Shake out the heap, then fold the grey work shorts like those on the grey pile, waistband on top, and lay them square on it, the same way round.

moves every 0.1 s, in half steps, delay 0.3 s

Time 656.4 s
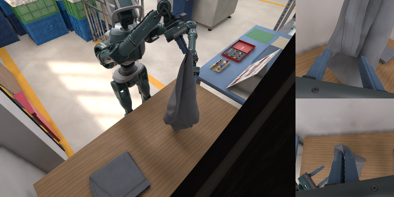C550 R537620421549573453438492422004e453628429 L557700441487527405401500514053e572669566

hold
hold
hold
hold
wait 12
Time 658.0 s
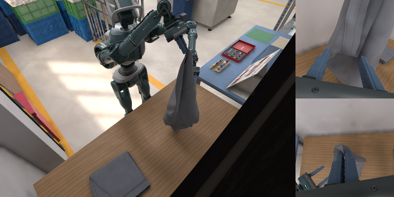C550 R537620421549573453438492422004e453628429 L557700441487527405401500514053e572669566

hold
hold
hold
hold
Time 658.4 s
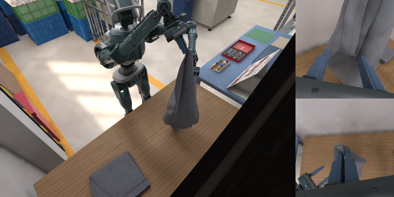C550 R537620421549573453438492422004e453628429 L557700441487527405401500514053e572669566

hold
hold
hold
hold
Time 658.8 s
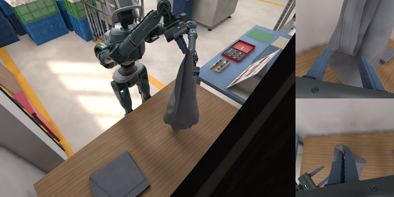C550 R537620421549573453438492422004e453628429 L557700441487527405401500514053e572669566

hold
hold
hold
hold
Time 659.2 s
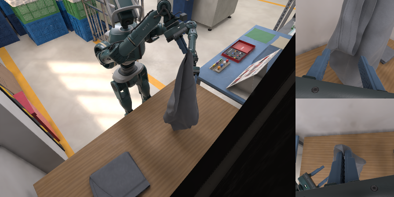C550 R537620421549573453438492422004e453628429 L557700441487527405401500514053e572669566

hold
hold
hold
hold
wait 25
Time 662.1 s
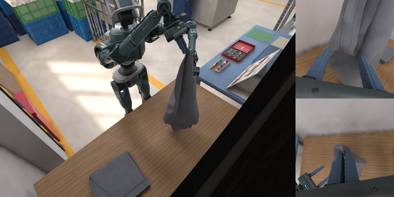C550 R537620421549573453438492422004e453628429 L557700441487527405401500514053e572669566

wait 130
L492508488506502500504
L485516478513504499507
L481516471514504498500
L481516471513502496500
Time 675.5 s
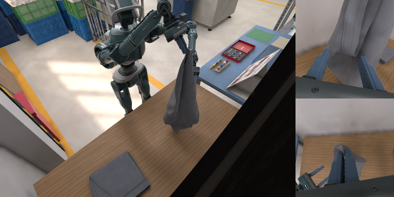C550 R537620421549573453438492422004e453628429 L557700441487527405401500514053e572669566

L477514473509498497500
Re500500500 L484508477506490500500e500580489
L493506481506484500500e497586491
L498502480504482499500
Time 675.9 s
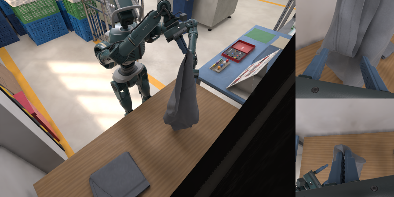C550 R537620421549573453438492422004e453628429 L554703435485535408401500516060e571662557

L496500476501480499500
L501500472501476499500
L502502470503474500500
L502502473501476501500
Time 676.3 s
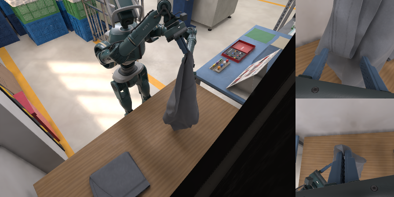C550 R537620421549573453438492422004e454628429 L551705431494540408400500507060e571677554

L502502484500484500500
hold
hold
hold
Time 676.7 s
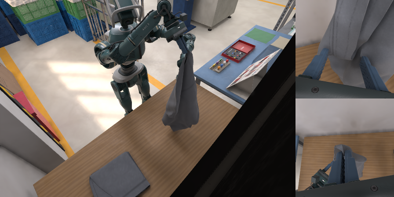C550 R537620421549573453438492422004e453628429 L552705425509541409401500489060e568685546

hold
hold
hold
hold
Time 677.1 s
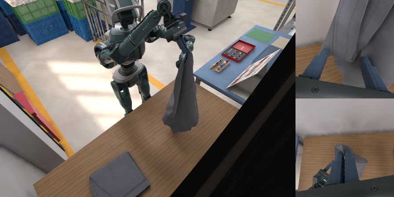C550 R537620421549573453438492422004e453628429 L552705424512541410401500487060e567686545

hold
hold
hold
hold
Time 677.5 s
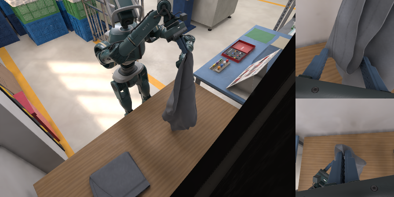C550 R537620421549573453438492422004e453628429 L552705424512541410401500487060e567686545

hold
hold
hold
hold
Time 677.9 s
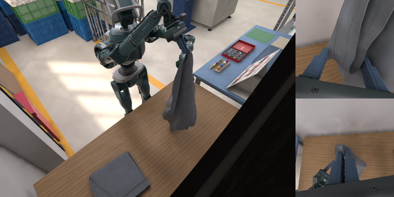C550 R537620421549573453438492422004e453628429 L552705424512541410401500487060e567686545

hold
hold
hold
hold
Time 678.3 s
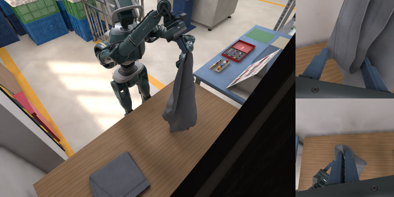C550 R537620421549573453438492422004e453628429 L552705424512541410401500487060e567686545

hold
hold
hold
hold
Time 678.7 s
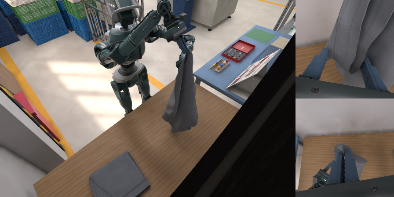C550 R537620421549573453438492422004e453628429 L552705424512541410401500487060e567686545

hold
hold
hold
hold
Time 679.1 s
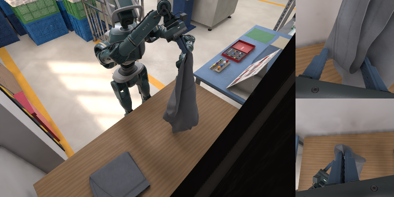C550 R537620421549573453438492422004e453628429 L552705424512541410401500487060e567686545

hold
hold
hold
hold
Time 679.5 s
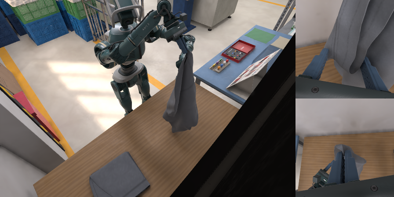C550 R537620421549573453438492422004e453628429 L552705424512541410401500487060e567686545

hold
hold
hold
hold
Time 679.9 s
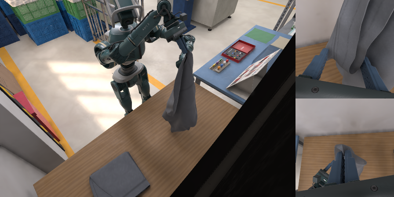C550 R537620421549573453438492422004e453628429 L552705424512541410401500487060e567686545

hold
hold
hold
hold
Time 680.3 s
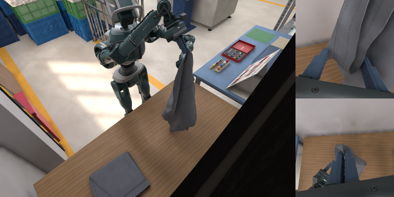C550 R537620421549573453438492422004e453628429 L552705424512541410401500487060e567686545

hold
hold
hold
hold
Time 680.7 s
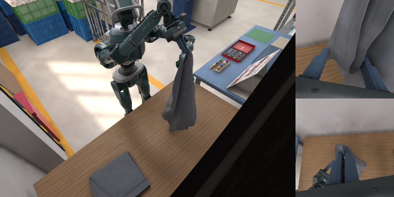C550 R537620421549573453438492422004e453628429 L552705424512541410401500487060e567686545

hold
hold
hold
hold
hold
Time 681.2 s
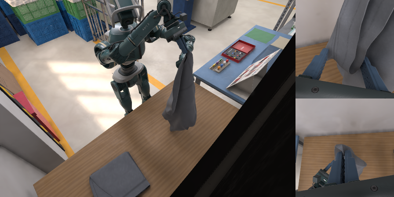C550 R537620421549573453438492422004e453628429 L552705424512541410401500487060e567686545

hold
hold
hold
hold
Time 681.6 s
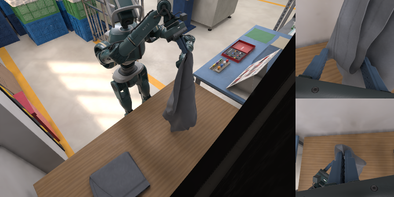C550 R537620421549573453438492422004e453628429 L552705424512541410401500487060e567686545

hold
hold
hold
hold
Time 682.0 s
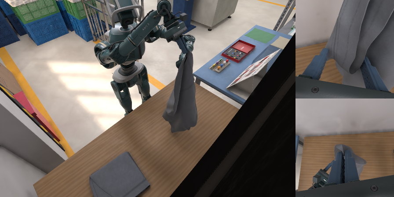C550 R537620421549573453438492422004e453628429 L552705424512541410401500487060e567686545

hold
hold
hold
hold
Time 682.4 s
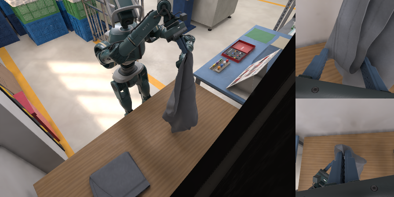C550 R537620421549573453438492422004e453628429 L552705424512541410401500487060e567686545

L497500500500500500490
L496500498500500500490
L494500497500500500490
L496500498500500500490
L496500498500500500490
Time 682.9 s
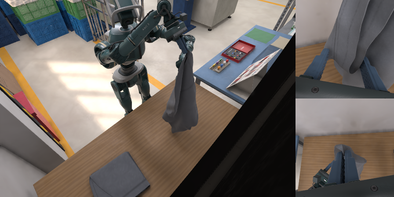C550 R537620421549573453438492422004e453628429 L552705424512541410401500487058e567686545

L494500500500500500490
L494500500500500500490
L496500498500500500490
L497500497500500500490
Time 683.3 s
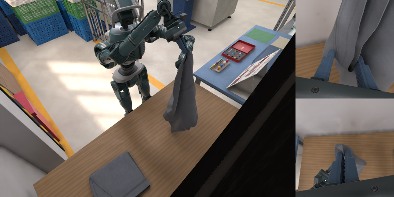C550 R537620421549573453438492422004e453628429 L551705424512541410401500487034e567686544

L500500500500500500490
L500500500500500500491
L499500501500500500495
hold
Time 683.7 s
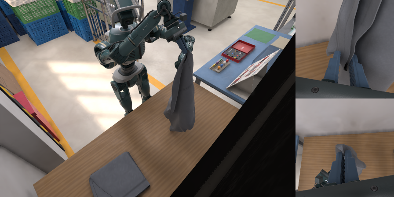C550 R537620421549573453438492422004e453628429 L550705423512541410401500487014e567686544

hold
hold
hold
hold
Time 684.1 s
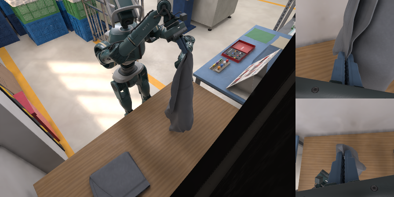C550 R537620421549573453438492422004e453628429 L550705423512541410401500487003e567686544

hold
hold
hold
hold
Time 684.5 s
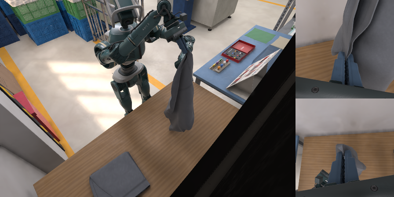C550 R537620421549573453438492422004e453628429 L550705423512541410401500487003e567686544

hold
hold
hold
hold
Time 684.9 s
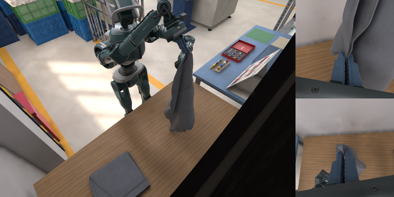C550 R537620421549573453438492422004e453628429 L550705423512541410401500487003e567686544

hold
hold
hold
hold
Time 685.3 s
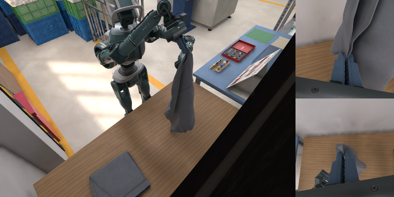C550 R537620421549573453438492422004e453628429 L550705423512541410401500487003e567686544

hold
hold
hold
hold
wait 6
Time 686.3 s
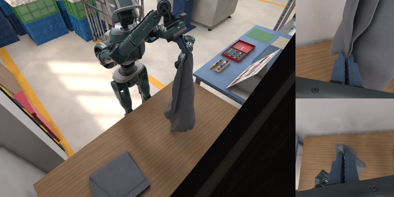C550 R537620421549573453438492422004e453628429 L550705423512541410401500487003e567686544

hold
hold
hold
hold
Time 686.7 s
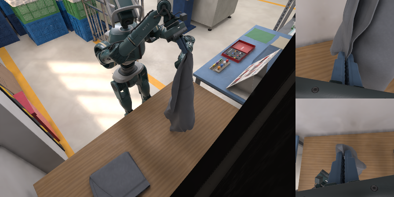C550 R537620421549573453438492422004e453628429 L550705423512541410401500487003e567686544

hold
hold
hold
hold
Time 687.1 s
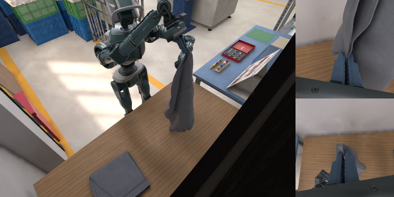C550 R537620421549573453438492422004e453628429 L550705423512541410401500487003e567686544

hold
R497496500496494501500 L506494506503502497500
R494496497493490504500 L511486514506504492500
R492494497491488505500 L512480519509504489500
R490494496491488508500 L511480520509502489500
R489494494491488508500 L514480520510502488500
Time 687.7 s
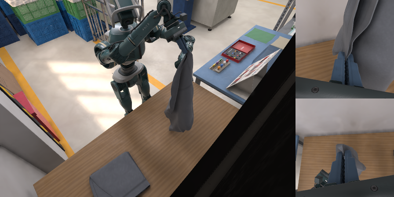C550 R537620421550573453439491421004e453628429 L550705424512542410401501487003e567685544

R489496494491488508500 L516478523512504486500
R489496494490486510500 L515476524512506486500
R489496494488484508500 L516474526512504486500
R486498494487484510500 L518472527512504486500
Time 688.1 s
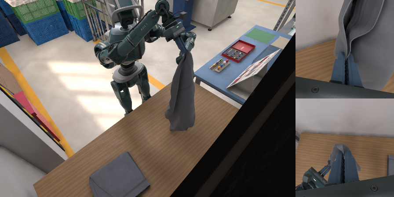C550 R535619419550573453447483417004e452627428 L553701428514546412401510490003e569679547

R485500493488484511500 L519470529512506483500
R485502490488484511500 L520470530513506482500e504458521
R485504490488482511500 L522468532515504483500e504458524
R483506488488482511500 L523466533515504483500e501460521
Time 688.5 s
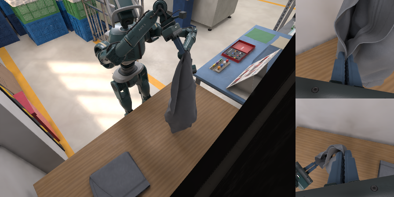C550 R533619418550572452457472414004e449628426 L556695433516552416402521494003e570671550

R483508488487482510500 L523464533513506482500e499462523
R483512488486482511500 L525464535513506482500
R485514490487480512500e476506484 L523462536513506482500
R485518490487480512500e476506484 L523462536515506481500
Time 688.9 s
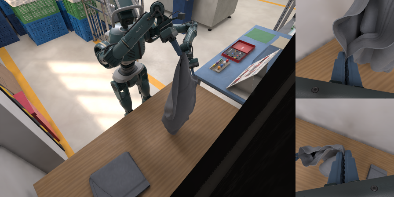C550 R530620416550572452471462412004e446628424 L561688440520558421406533501003e571662555

R485522490487480512500 L522460534515506481500
R485526490487482512500 L523460533516504482500
R485526490487482512500 L522460532516504482500
R487528493487480512500 L519462532515506481500
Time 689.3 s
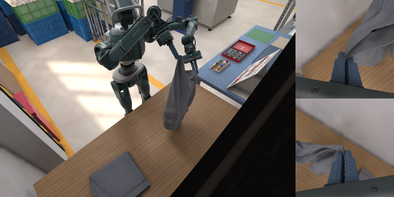C550 R526623413550571451487451414004e442630420 L566680448524563426411545509003e570655560

R489530494487480512500 L518460530513506482500
R490532496486482511500 L516462529513504482500
R490532496486482511500 L516464529513504482500
R493534496487482512500 L514466526513506482500
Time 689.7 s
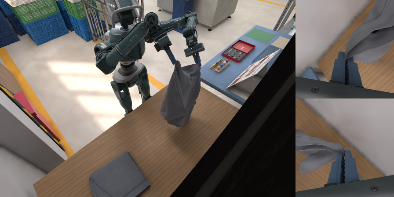C550 R524629411551571451504442419004e437634417 L570672455530567433418555518003e569650563

R496532498488482511500 L512468524515506483500
R496532501488482511500 L509470521515504483500
R496530501488484511500 L509472519512504483500
R497530500488484511500 L508474517510504485500
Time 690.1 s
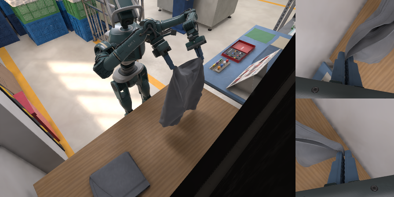C550 R522636410551570451519435427004e434638414 L573664461537569438427563527003e568645565

R499530501490484510500 L508476517510504485500
R498526504490486510500 L507480516512504486500
R498524504491486508500 L505482514512504486500
R500522503491486508500 L504482513510504488500e493482504
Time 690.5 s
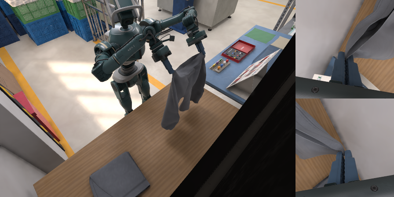C550 R521643410552570451533431436004e431641412 L575658465543571444436568536003e567642566

R500522503491488508500 L504484513509504489500
R500520503491490508500e493502498 L503484511509502489500
R500516503491490505500e493502498 L504488510507502490500
R500508503e494498500 L501492504504502493500
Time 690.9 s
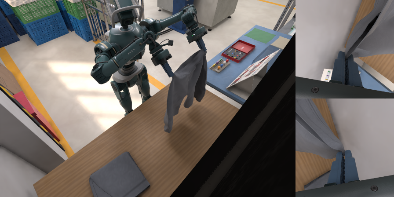C550 R521648410552570451544429445004e430644410 L576655468548571448444570544003e566638566

R499502501499498501500e497500500
L499500501
hold
R500500500
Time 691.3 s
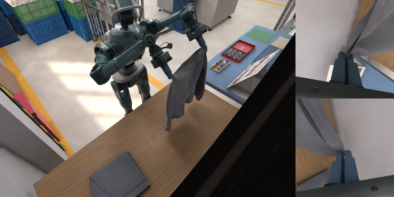C550 R521652411552569451550428452004e428645410 L577652470552570451449571548003e565636566

hold
hold
hold
hold
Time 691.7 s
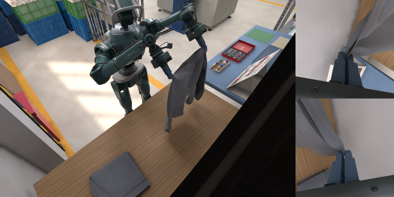C550 R521652411552570451551428452004e429645410 L577652470552570451449571548003e565636566

hold
hold
hold
hold
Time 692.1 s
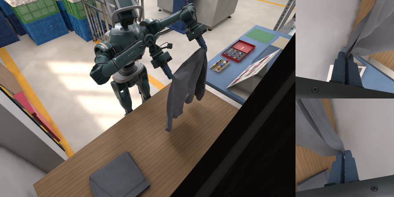C550 R521652411552570451551428452004e429645410 L577652470552570451449571548003e565636566

hold
hold
hold
hold
